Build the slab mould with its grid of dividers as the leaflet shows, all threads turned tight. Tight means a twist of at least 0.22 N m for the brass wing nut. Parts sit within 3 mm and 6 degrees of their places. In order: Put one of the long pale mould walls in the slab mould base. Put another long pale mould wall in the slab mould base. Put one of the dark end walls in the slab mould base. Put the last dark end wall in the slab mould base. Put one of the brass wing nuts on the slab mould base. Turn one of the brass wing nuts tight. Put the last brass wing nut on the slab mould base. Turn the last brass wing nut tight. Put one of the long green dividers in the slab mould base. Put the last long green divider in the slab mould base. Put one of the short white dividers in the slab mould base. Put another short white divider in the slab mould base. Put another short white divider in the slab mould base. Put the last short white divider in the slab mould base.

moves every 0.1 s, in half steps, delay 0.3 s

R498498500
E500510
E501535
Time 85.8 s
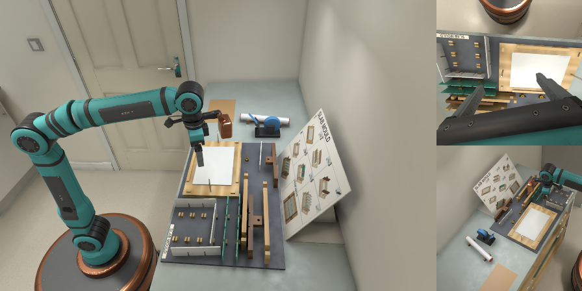C540 R468662432500600500481500598110

E501565
E501586
E501587
E501566
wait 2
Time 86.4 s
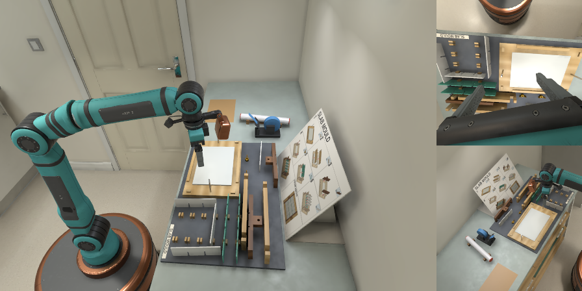C540 R468662432500600500481500598110

hold
hold
hold
hold
R498498500500498500460
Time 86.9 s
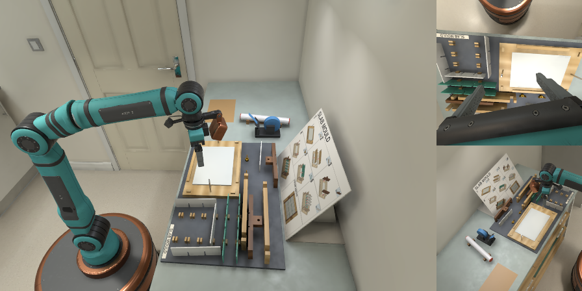C540 R468662432500600500481500598110

R504500499500494500460
R513506496500486500460
R524512491500476500460
R536518488500468500471
R544522485500462500500
R548524482500456500500
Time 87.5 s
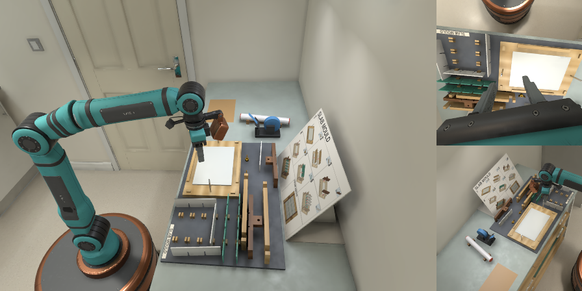C540 R470663432500600500474500596035

R549524481500454500500
R549524481501454498500
R549524482501454498500
R548526482500454500500
R549526482500454500500
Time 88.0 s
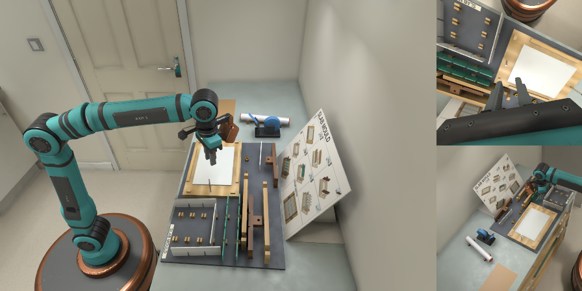C540 R481668428500600500444500583026

R549526482499454499500
R550524483499454499500
R550524482499454498500
R550524481500454500500
R549524481500454500500
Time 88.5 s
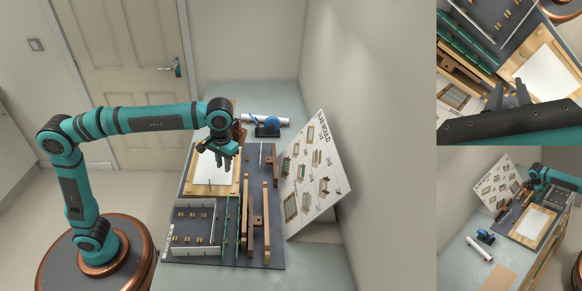C540 R492675424500600500419500558026

R550526483500454500500
R547528484500456500500
R543536485500460500500
R538546487500466500500
R525548493500476498500
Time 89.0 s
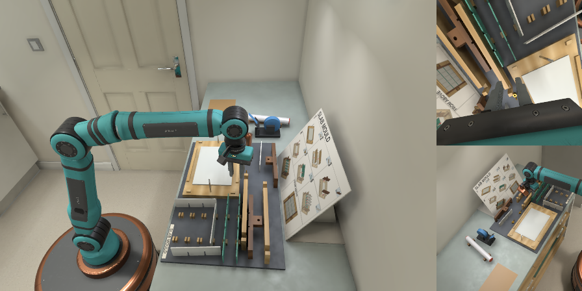C540 R503681420500600500404500527026

R512542496
R500524500
R498510500500500500500
hold
hold
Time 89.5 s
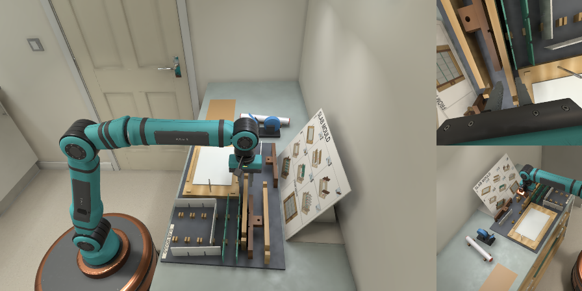C540 R509690418500600500401500510026

hold
hold
hold
R496494502
R494494503
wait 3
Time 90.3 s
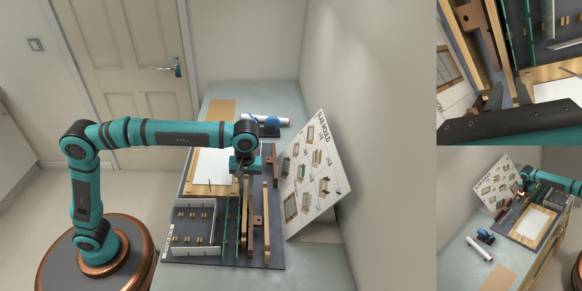C540 R509691418500600500401500511026

R500512502
R500526502
R500538502
R498542500
R498538500
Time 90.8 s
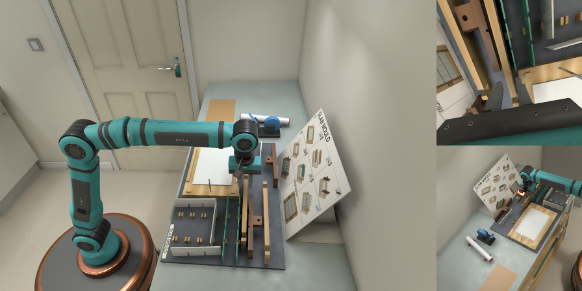C540 R509692418500600500401500511026

R496532500
R498518502
R498508502
hold
hold
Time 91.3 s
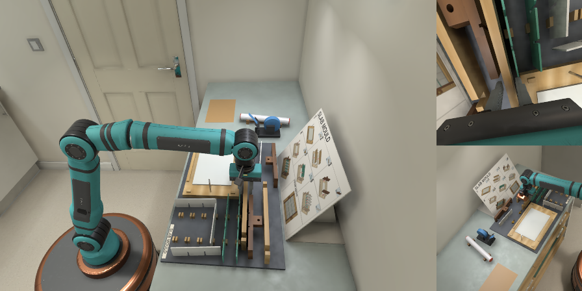C540 R509701418500600500401500511026

hold
R496498500500500500473
hold
hold
hold
R498486500
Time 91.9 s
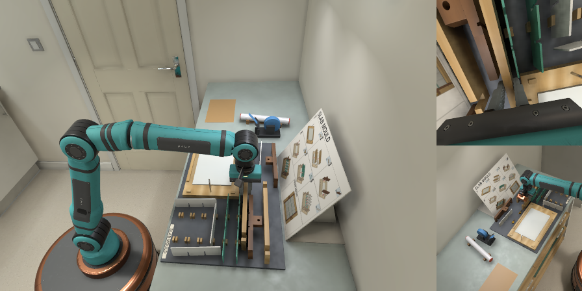C540 R509701418500600500401500511014

R498470500
R498442502
R498416502
R497394510
R494384523
R491398551
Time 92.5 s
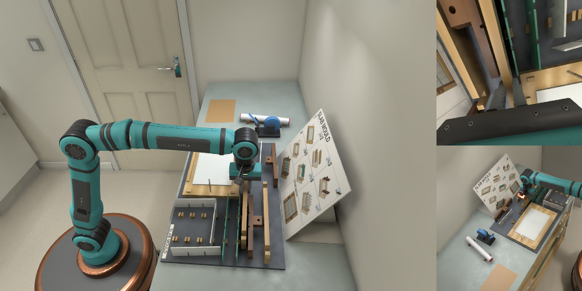C540 R509695418500600500401500511014

R487426586
R487458616
R484480630
R482492635
R482496635
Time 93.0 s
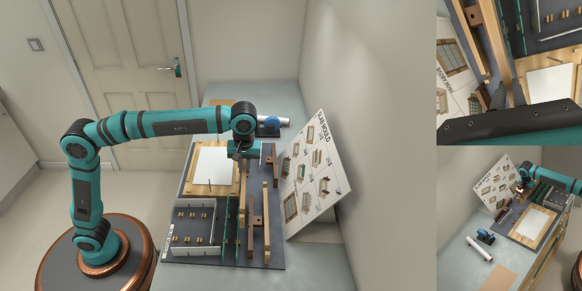C540 R508675428500600500401500511014

R482498635
R482498635500498500500
R484510629
R484530616
R489552588
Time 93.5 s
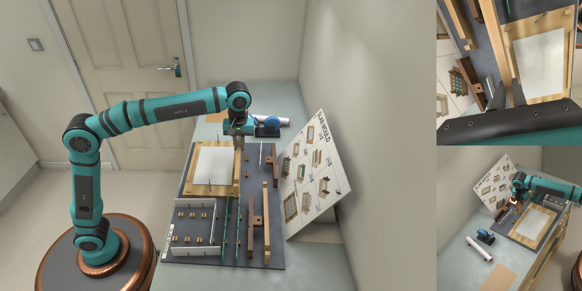C540 R505674457500600500401500511014

R491570551
R496572520
R496560504
R498538498
hold
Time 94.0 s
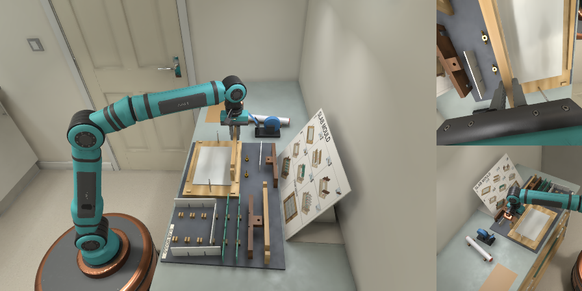C540 R502684477500600500401500510014

R498504498
hold
hold
hold
hold
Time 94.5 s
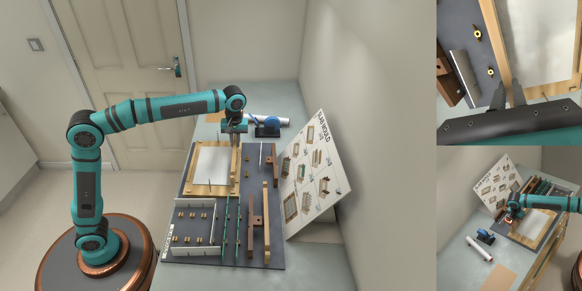C540 R502691478500600500400500510014

hold
R500496496
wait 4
R496502500
R496508500
R496514498
R496514498
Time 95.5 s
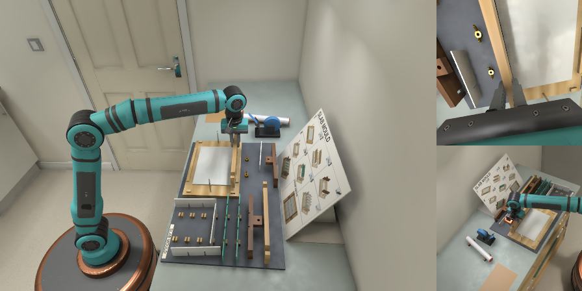C540 R502691477500600500400500510014

R496512498
R498508500
R500504500
hold
R502498498
